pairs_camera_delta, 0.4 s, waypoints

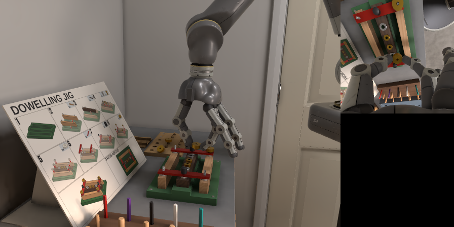R 72 74 782, -4 97 25, 87 16 -47, 22, tips 0 -24 176, 30 110 168, 0 22 178, -30 111 168. Base. Camera 1243, 2 -97 -23

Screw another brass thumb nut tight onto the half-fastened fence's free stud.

position x=+18 y=+21 z=-55 rotation rx=+0.2 ry=-20.1 rz=-4.7 grip=-15 thumb thumb_x=+0 thumb_y=+3 thumb_z=-1 index index_x=+0 index_y=+0 index_z=+0 middle middle_x=+0 middle_y=-4 middle_z=-1 ring ring_x=+0 ring_y=+0 ring_z=+0 | base forward=+0 left=+0 turn_left=+0.0
